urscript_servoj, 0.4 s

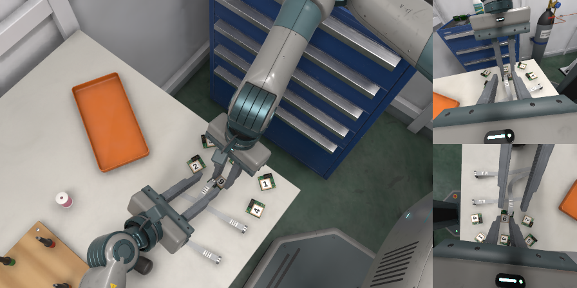R joints 82 27 -95 125 -106 73 18, 458 -1 58, 4 25 -97, 99 -14 0, 24. L joints 69 52 -90 116 -59 37 -62, 474 46 92, -13 -86 -50, -99 15 0, 40. Torso joints 738. Camera 309 252 962, 21 -32 -92, -82 -57 1
servoj([1.4267, 0.4694, -1.6595, 2.1789, -1.8448, 1.2720, 0.3056]) # right
rq_move(207) # right
servoj([1.1987, 0.9033, -1.5720, 2.0286, -1.0245, 0.6419, -1.0820]) # left
rq_move(175) # left
set_torso([0.738])

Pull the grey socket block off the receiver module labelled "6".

servoj([1.4274, 0.4689, -1.6591, 2.1785, -1.8437, 1.2723, 0.3060]) # right
rq_move(255) # right
servoj([1.1954, 0.8771, -1.5882, 2.0269, -1.0498, 0.6155, -1.0610]) # left
rq_move(189) # left
